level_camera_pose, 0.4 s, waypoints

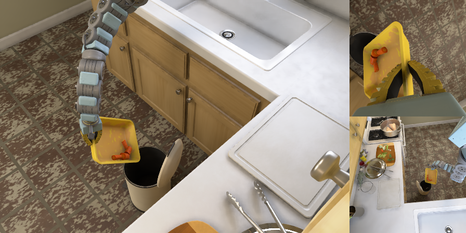R -366 1128 762, -14 98 -11, -88 -18 -45, 1. Camera 1778, 0 78 62, 100 1 0
R408782441486598489412482455001

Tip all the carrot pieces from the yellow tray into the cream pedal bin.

R418785436465593487422463449000
